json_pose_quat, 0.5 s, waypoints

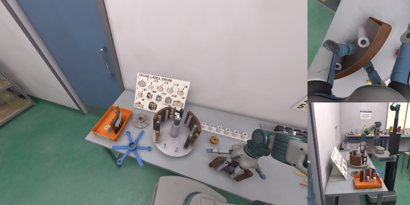R 307 -155 105, 0 0 -100, 97 -23 0, 24, tips 0 -21 157, 124 0 138, 0 22 157, -124 0 139. Base. Camera 18 186 740, 68 20 -71, 28 -96 0
{"arm": {"position": [0.307, -0.155, 0.105], "rotation": [0.000, 0.785, 0.620, -0.002], "gripper": 0.024, "thumb": [0.000, -0.021, 0.157], "index": [0.124, 0.000, 0.138], "middle": [0.000, 0.022, 0.157], "ring": [-0.124, 0.000, 0.139]}, "base": [0.000, 0.000, 0.000]}

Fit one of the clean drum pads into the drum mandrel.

{"arm": {"rotation": [0.001, 0.785, 0.620, -0.001], "gripper": 0.015, "thumb": [0.000, -0.013, 0.157], "index": [0.124, 0.000, 0.139], "middle": [0.000, 0.021, 0.157], "ring": [-0.123, 0.000, 0.138]}}
